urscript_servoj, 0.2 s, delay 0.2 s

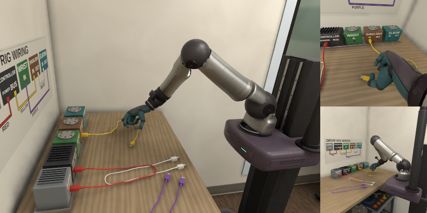R joints 3 58 -52 105 115 65 -76, 541 -229 890, 27 47 -84, 87 -49 0, 14, tips 17 26 107, 17 68 108, 6 44 74, -10 40 66, -21 39 60. Torso joints 680. Base. Camera 651 678 1380, -24 -90 -37, -97 23 7
servoj([0.0482, 1.0078, -0.9000, 1.8307, 2.0098, 1.1348, -1.3235])
rq_move(217)
set_thumb([0.017, 0.026, 0.107])
set_index([0.017, 0.068, 0.108])
set_middle([0.006, 0.044, 0.074])
set_ring([-0.010, 0.040, 0.066])
set_little([-0.021, 0.039, 0.060])
set_torso([0.680])
set_base([0.000, 0.000, 0.0000])

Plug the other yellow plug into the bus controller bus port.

servoj([0.1093, 1.0899, -0.8595, 1.7890, 2.0087, 1.2210, -1.4170])
